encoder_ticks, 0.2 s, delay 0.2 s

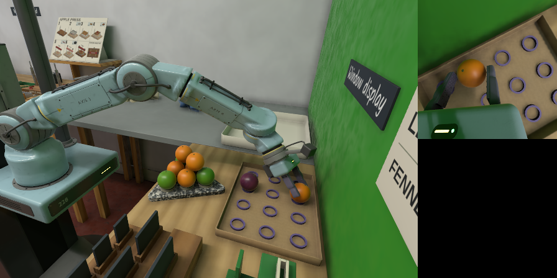R joints -12 62 6 57 -69 47 -126, 837 101 49, 61 -34 -71, -32 -93 17, 58. Torso joints 474. Base. Camera 773 -408 426, -29 85 -45, 94 33 2
1915,2750,2114,2691,1258,2581,617,58,474,0,0,2048

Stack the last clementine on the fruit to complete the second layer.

1917,2768,2111,2679,1256,2572,624,58,474,0,0,2048
